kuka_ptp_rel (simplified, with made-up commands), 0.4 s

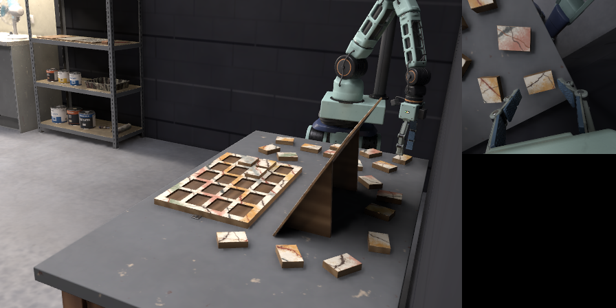R joints -58 23 -12 133 10 25 -29, 268 254 58, 0 0 -100, -92 40 -1, 91. Torso joints 368. Base. Camera 2089 94 599, -90 -27 -33, -30 95 4

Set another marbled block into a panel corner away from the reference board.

PTP_REL {A1 0.58, A2 1.19, A3 0.75, A4 0.57, A5 0.58, A6 -1.78, A7 -0.46}
